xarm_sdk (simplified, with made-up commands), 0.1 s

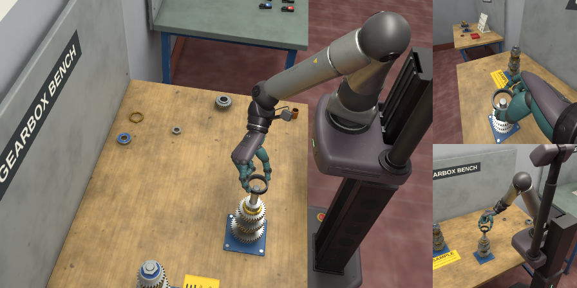R 313 274 289, -40 41 -82, 71 70 0, 36, tips 15 12 124, 15 80 125, 6 45 63, -10 43 56, -22 42 51. Base. Camera 389 967 1236, 4 -65 -76, -99 -14 6
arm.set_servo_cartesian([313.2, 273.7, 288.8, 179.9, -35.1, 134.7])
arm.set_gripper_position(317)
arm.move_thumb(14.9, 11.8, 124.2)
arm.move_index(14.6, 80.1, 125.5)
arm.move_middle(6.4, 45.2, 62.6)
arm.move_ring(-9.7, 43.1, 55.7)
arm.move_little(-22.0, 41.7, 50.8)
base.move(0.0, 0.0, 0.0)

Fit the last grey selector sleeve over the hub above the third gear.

arm.set_servo_cartesian([313.2, 274.3, 274.0, 179.9, -35.1, 134.8])
arm.set_gripper_position(183)
arm.move_thumb(15.9, 27.5, 122.3)
arm.move_index(16.9, 64.7, 123.3)
arm.move_middle(6.4, 44.4, 63.1)
arm.move_ring(-9.8, 43.3, 55.6)
arm.move_little(-21.7, 41.7, 50.8)
